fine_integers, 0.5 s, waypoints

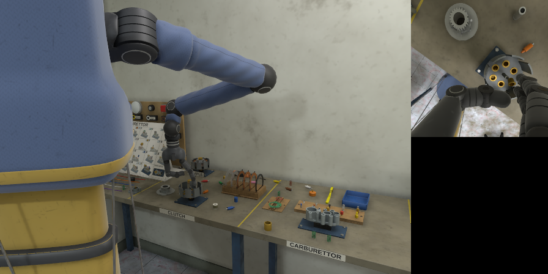R 505 -307 108, 1 0 -100, 1 -100 0, 33, tips 0 33 128, 15 88 178, -15 88 178. Base. Camera -858 -369 632, 97 -7 -22, -8 -100 -4
50461,-30720,10770,31389,115,106,3317,0,3266,12766,1517,8831,17823,-1517,8834,17830,0,0,0

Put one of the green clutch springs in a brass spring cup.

50487,-30762,7928,31431,133,23,3270,0,3281,12771,1517,8841,17855,-1517,8875,17832,-6,1,-6
